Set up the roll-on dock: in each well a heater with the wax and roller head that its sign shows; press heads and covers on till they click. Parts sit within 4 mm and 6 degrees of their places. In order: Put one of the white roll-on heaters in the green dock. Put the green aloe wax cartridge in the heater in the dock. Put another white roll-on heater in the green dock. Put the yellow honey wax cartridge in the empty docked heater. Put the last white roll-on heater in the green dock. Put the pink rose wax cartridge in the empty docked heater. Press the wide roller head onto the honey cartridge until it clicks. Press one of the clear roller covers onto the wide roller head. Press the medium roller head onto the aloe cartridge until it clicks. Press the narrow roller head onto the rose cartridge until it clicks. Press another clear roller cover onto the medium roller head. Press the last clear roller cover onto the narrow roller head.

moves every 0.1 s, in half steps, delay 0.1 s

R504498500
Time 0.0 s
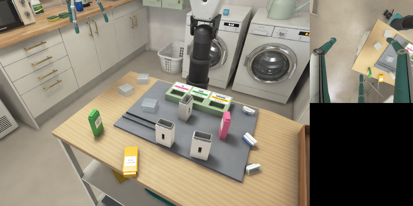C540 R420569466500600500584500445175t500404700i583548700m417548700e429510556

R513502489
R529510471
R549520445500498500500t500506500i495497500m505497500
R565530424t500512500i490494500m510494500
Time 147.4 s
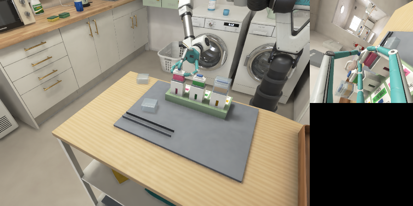C540 R523611429450504413503600503039t500483696i529510698m472510699e548551560

R504510500496500502500
R504514500494500505500m532494490
R504514502494500503500
R504518502494500503500m532495491
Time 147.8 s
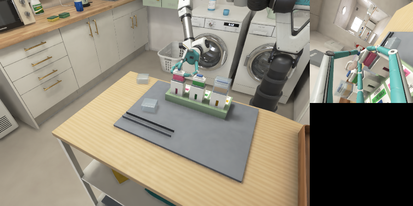C540 R523611429450501413501600500039t500481697i529509698m472509698e547553558

R504518502494500503500i467496491
R504518502
hold
Rt500509497
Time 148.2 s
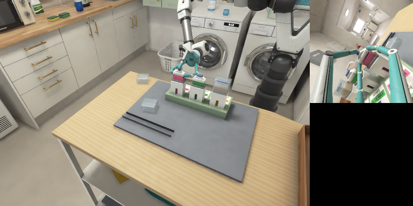C540 R523612429450497413499600497040t500479697i529507698m472507698e546555557

hold
hold
R502514500
R502518500
R502522500
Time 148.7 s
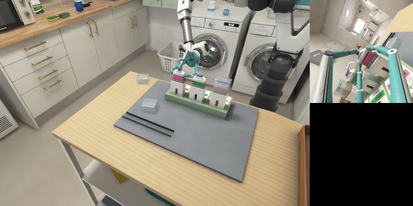C540 R523613429450497413499600497040t500478697i529506698m472506698e546555557

R504526502
R504528502
R504530502t500515495i471495492m529495492
hold
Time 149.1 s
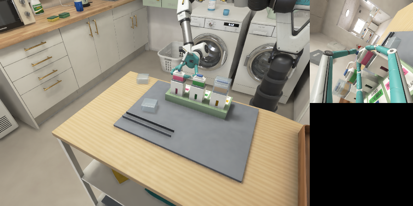C540 R523614429450496413499600496042t500476697i529504698m472504698e545557555

hold
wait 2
R502510502t500509498i486498497m514498497
R502502502t500501500i500500501m500500501
R502494502t500499500i501501500m499501500
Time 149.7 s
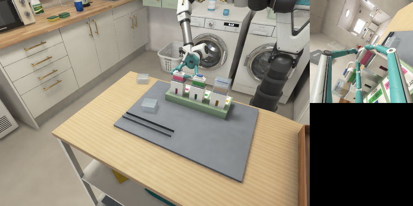C540 R523615429450496413499600496044t500473698i529501698m472501698e545557555

R502486500t500499500i501502500m499502500
R504480500t500499500i501502500m499502500
R504478500t500498500i502502500m499502500
Rt500491501i506509501m493510501
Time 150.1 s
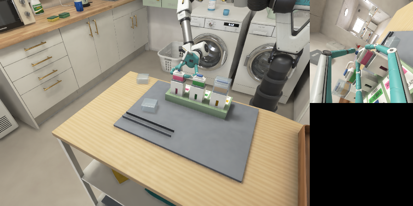C540 R523614429450498413500600498048t500471698i531503698m469503698e546555557

R504490500t500489501i506514501m494514501
Ri503513501m496513501
Ri501509501m499508501
Ri500505500m500504500
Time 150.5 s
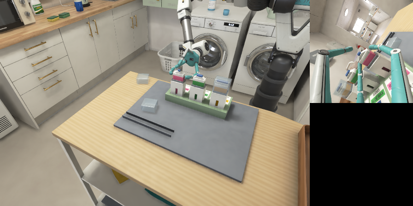C540 R523612429450498413500600498066t500461699i536515699m464516699e546554557

Rt500499501i500503500
Rm500501500
Rm500501500
R509490511
R517478531
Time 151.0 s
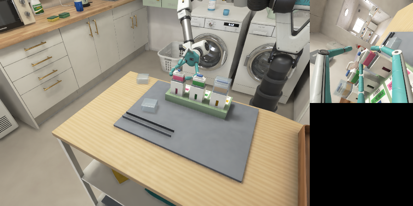C540 R523612429450498413500600498070t500459700i536520699m464520700e546554558

R517462555500504500500t500494500i504503500m496503500
R509446574500512500500t500492500i507504500m493504500
R475442573502522500500m494504500e549442552
R425448557502534498500e538462539
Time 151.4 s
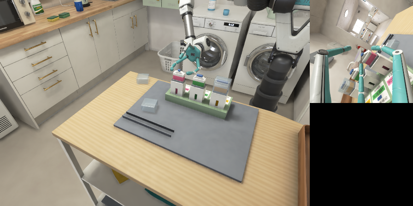C540 R525606438447498415500600498081t500452700i541523699m459523700e552545565

R385460541504544496500
R360472531505550493500
R354480532507552491500
R353486538507552489500
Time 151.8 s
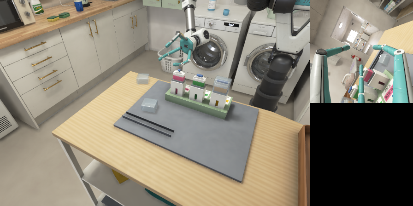C540 R505600447428502430503600500085t500451700i543524699m458525699e554544567

R356492546509554485500
R358498555510556481500
R365506565512558475500
R372514574513560469500
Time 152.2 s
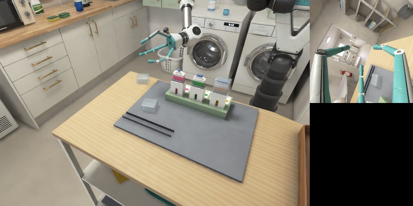C540 R479600456411512455512599503085t500451700i543524699m458525699e552545565

R383528581514560459500
R396544588515562448500
R424560587514558438500
R455572578511552429500
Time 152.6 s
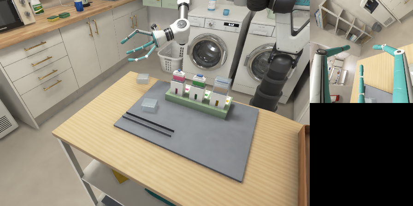C540 R458607472408536489536593503085t500451700i543524699m458525699e549548561

R493578559509542421500
R527580536504534415500
R559574511498522414500
R581562488492514414500
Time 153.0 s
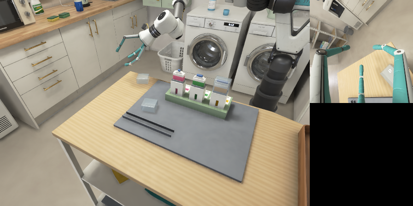C540 R458623483432573511573568493085t500451700i543524699m458525699e545551556

R594548473487504421500
R595532463486500431500
R579530465485496447500
R556534473489496463500
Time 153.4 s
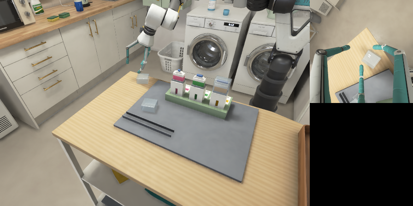C540 R475633479470595506594531488085t500451700i543524699m458525699e543552553

R533534485492498479500
hold
hold
R504500500500500498500
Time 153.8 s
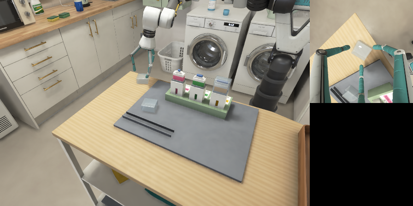C540 R481638476482598502598518488085t500451700i543524699m458525699e543553552

hold
hold
R500518500
R498538502
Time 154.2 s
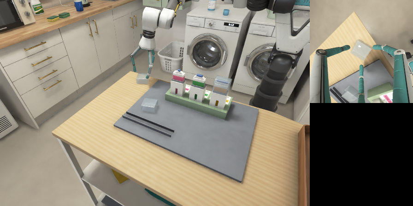C540 R481638476483599502598517488085t500451700i543524699m458525699e543553552

R496550502
R494546503
R496536500500500500500
R498526500
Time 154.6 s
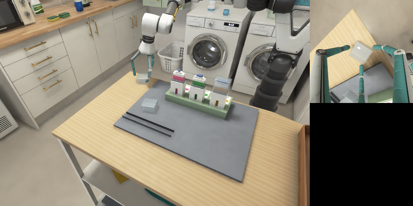C540 R480646476483599502598517488085t500451700i543524699m458525699e542555550

R500516500
hold
hold
Rt500503500i497499500m502499500
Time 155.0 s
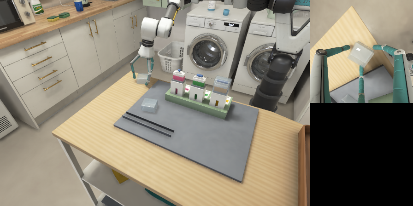C540 R479649476483599502598517488085t500451700i543524699m458525699e541555550

Rt500508500i493496500m507496500
Rt500501500i498499500m502499500
Rt500507499i491495499m510494499
Rt500503500i498499500m502499500
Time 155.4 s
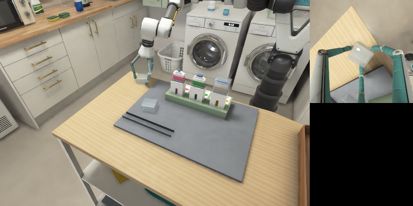C540 R479649476483599502598517488075t500456700i538522699m462522699e541555550

Rt500505500i496498500m504497500
Rt500504500i494497500m506497500
Rt500512498i483490497m518490497
Rt500520495i473484493m528485493
Rt500522495i470484492m530484492
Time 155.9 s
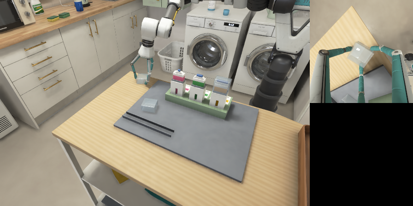C540 R479649476483599502598517488067t500460699i535520699m465519700e541555550

hold
Rt500519496i470484492m529484492
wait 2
R500472502502500502500
R494448503503498508500
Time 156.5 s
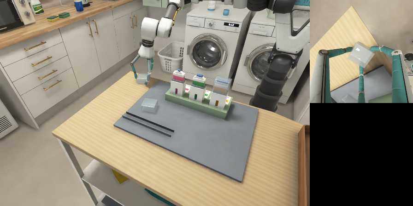C540 R479649476483599502598517488065t500462698i535520699m466520699e541555550

R474428504510494523500
R456424506516490543500i469485491m530484491
R443424495520484560500
R442422479519478573500
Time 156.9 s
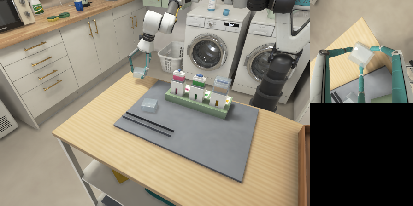C540 R471637477464593508593536495065t500463698i535520699m466520699e542554551

R456416454513470579500
R475410430506464582500
R505406407497460579500i470485492m531485491
R532408395491456571500
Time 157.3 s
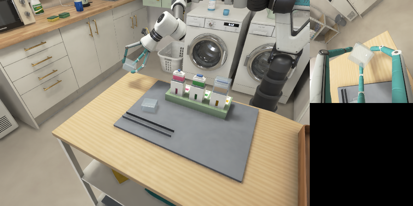C540 R463623469430571505571569511065t500463698i534520699m466519699e542554551

R558412390486454564500
R576420392485454556500
R591424397482454548500
R602430404480454542500
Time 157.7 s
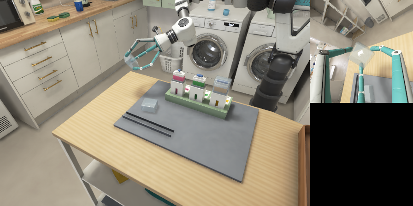C540 R472606447411539477535592519065t500463698i535520699m466520699e542556552

R612436413477454536500i469486492m531486491
R621440420477456532500
R630446428477456528500
R635448435478456524500
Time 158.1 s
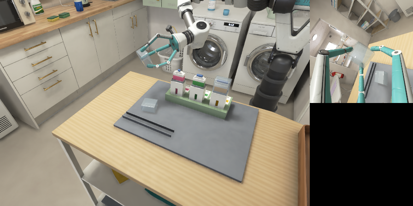C540 R491595432415517451512598513065t500463698i535521699m466520699e543556552

R638452445478456522500
R642454455478456520500
R647458462476456518500
R648466470475456516500t500517497i468486492m532486491
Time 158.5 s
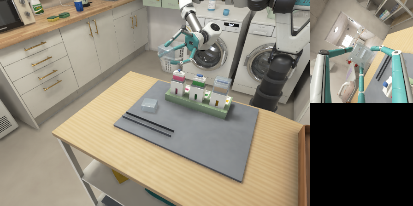C540 R515586422428500430498600502065t500463698i535521699m466520699e543556553

R645482479477458514500
R635506485479460512500
R606538492485470509500
R574564495488478505500
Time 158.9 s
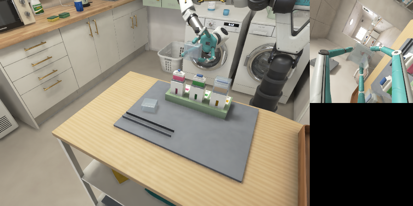C540 R539585418446486417492599488065t500463698i534521699m466520699e542560551

R542572498m532487491
R522566500496494502500
R510542501
hold
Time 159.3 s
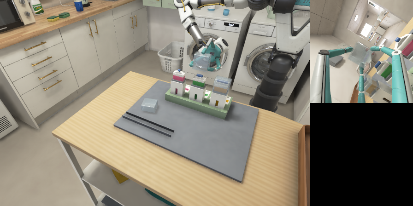C540 R544596418450483415492598485065t500463698i535521699m466521699e542568548

R504506500i468487492m532487491
hold
hold
hold
R502514500502500498500e498496496
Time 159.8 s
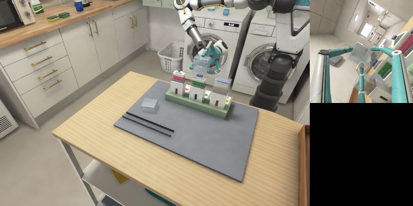C540 R544598418450483415491598485065t500464698i535521699m466521699e541569547

R502534500504500498500e495502492
R502548500
R504552500504500498500
R504550500504500498500
